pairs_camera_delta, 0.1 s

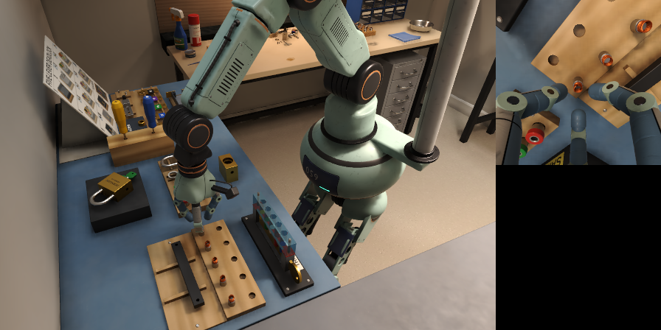R -114 127 836, 0 79 62, -80 37 -47, 28, tips 0 -22 147, 19 11 147, -19 11 147. Base. Camera 684, -1 -78 -62

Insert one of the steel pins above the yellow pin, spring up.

position x=+1 y=+7 z=+6 grip=-4 thumb thumb_x=+0 thumb_y=+3 thumb_z=-1 index index_x=-3 index_y=-1 index_z=-1 middle middle_x=+3 middle_y=-2 middle_z=-1 | base forward=+0 left=+0 turn_left=+0.0
